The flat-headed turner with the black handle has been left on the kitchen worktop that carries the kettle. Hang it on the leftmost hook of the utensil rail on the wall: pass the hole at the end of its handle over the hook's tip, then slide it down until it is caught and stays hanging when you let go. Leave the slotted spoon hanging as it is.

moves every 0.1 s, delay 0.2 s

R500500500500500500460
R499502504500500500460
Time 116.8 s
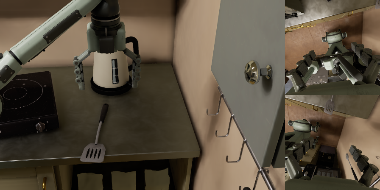C534 R482620435500600500600500510116e423599388 L361620424500600500600500510116e304599375

R498505510500500500460e495503512
R496511522500501500500e493506520
R493518536501501500460
R491522544501501500460
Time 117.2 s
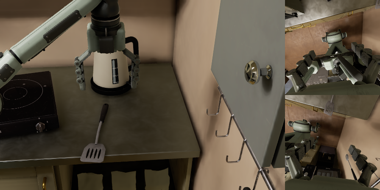C534 R481621438500600500600500509108e422600390 L361620424500600500600500510116e304599375

R490524547501502500464
R491526547e502512525
R491526546501501500500e504512524
R491526546502502500500e503514525
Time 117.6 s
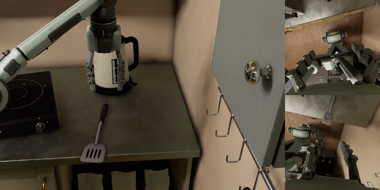C534 R478630455500600501600500507059e421604402 L361620424500600500600500510116e304599375

R491527546502502500500e503515526
R492528545502502500500e504517526
R492529544502502500500e505519526
R492530543502502500500e506520525
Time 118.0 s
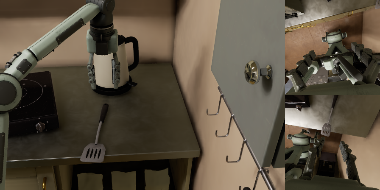C534 R474643478500600502600500505053e423611414 L361620424500600500600500510116e304599375

R492532543502502500500
R492533542502502501500
R492535541503502501500
R493537538503502500500
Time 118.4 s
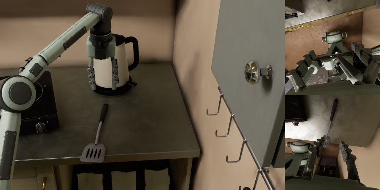C534 R471657497500600504600500501053e426620426 L361620424500600500600500510116e304599375

R493538536502503500500
R494540533502503500500
R495543529503503500500
R496541522503503500500e491521513
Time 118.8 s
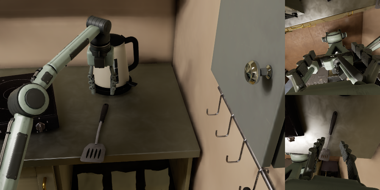C534 R469672512500600506600500498053e430633436 L361620424500600500600500510116e304599375

R497537515502503500500e487518511
R499530509502502500500
R499521505502501500500
R500513502501501500500
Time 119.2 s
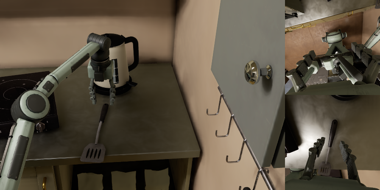C534 R467690522500600508600500493053e428643443 L361620424500600500600500510116e304599375

R500507500
hold
hold
hold
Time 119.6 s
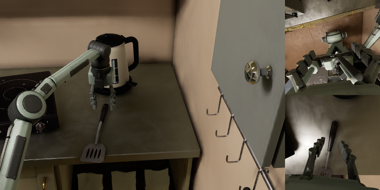C534 R467697524500600510600500492053e425644444 L361620424500600500600500510116e304599375

R500500500
hold
R500503500
R499507501
R499513502
R499517501500499500500
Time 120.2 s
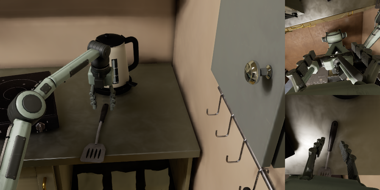C534 R467697524501599510600500492053e425644444 L361620424500600500600500510116e304599375

R499515501
R499510501
R500505500
R500502500
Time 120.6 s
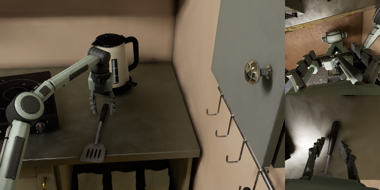C534 R466704524500600510600500493053e423646445 L361620424500600500600500510116e304599375

hold
R500500500500500500460
R501500500500500500460
R500500500500500500460
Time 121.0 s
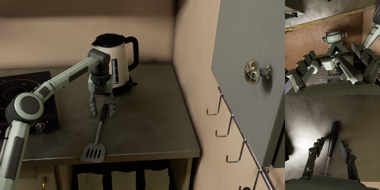C534 R466705524500599510600500493053e423647445 L361620424500600500600500510116e304599375

hold
hold
R500499500500500500460
R500500500500500500464
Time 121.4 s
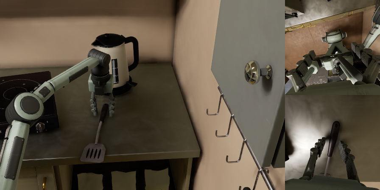C534 R466705524500599510600500493047e423647445 L361620424500600500600500510116e304599375

hold
hold
hold
R501493499
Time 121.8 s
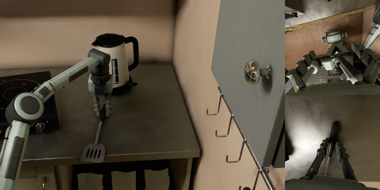C534 R466705524500599510600500493023e423647445 L361620424500600500600500510116e304599375

R501485499
R501470496501502500500
R503459491502505500500
R505454485502509499500
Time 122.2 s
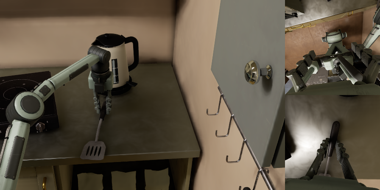C534 R467702524500599510600500493023e423646445 L361620424500600500600500510116e304599375

R507455480502512499500e493474483
R509458475503513499500
R511462470503513500500
R512465466503513499500
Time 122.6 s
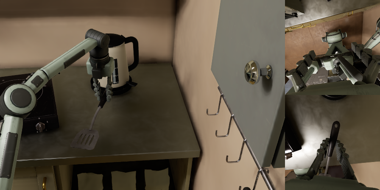C534 R469681517504599515597500478023e421636439 L361620424500600500600500510116e304599375

R514469464503513499500
R515472462502512499500
R516475460502512498500e487481478
R517477459502512498500
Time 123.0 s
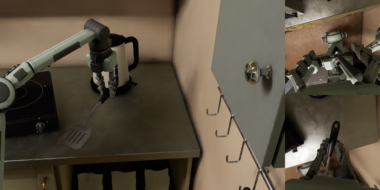C534 R474666501508598519591501459023e413624430 L361620424500600500600500510116e304599375

R517479458502512498500
R518482458502512498500
R519484457502512498500e491488483
R519484456501512498500e494489483
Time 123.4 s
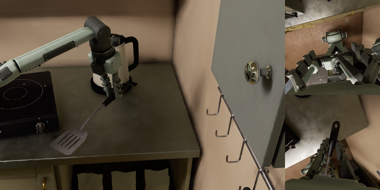C534 R481656482515596522582500443023e407617420 L361620424500600500600500510116e304599375

R520485456501512498500e495491485
R521488457502512498500e494497493
R522489456502512498500e494501499
R522490456501513497500e496504504
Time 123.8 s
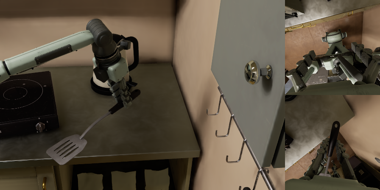C534 R489649463522595522570501429023e403612413 L361620424500600500600500510116e304599375

R523490457501514497500e498506508
R524491458501514497500e503508513
R526493458501515496500e507509516
R526494462501516496500e510509516
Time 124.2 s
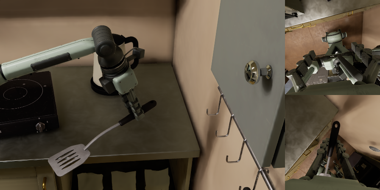C534 R499644443530593520554501416023e401613413 L361620424500600500600500510116e304599375

R525494467501516496500
R523495474501515496500
R521496481501513496500e512507512
R517497489500511497500e512510515
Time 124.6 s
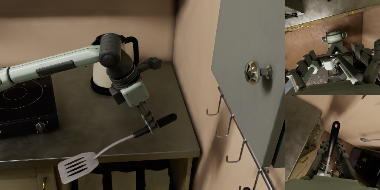C534 R510642426539591514533501406023e405616419 L361620424500600500600500510116e304599375

R513498495500509498500e510510514
R508499498500506498500
R505499499500504498500
R503499500
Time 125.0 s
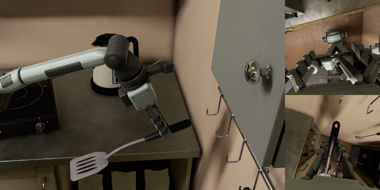C534 R516641421545589508518500402023e411619424 L361620424500600500600500510116e304599375

R501500500500501500500
R500500500
hold
hold
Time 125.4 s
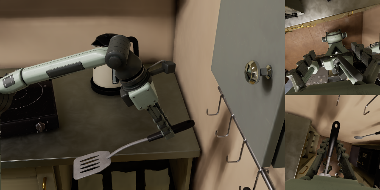C534 R517640421546588507515500401023e411620425 L361620424500600500600500510116e304599375

R500494502
R501486504
R505478505
R510475507
R516481507
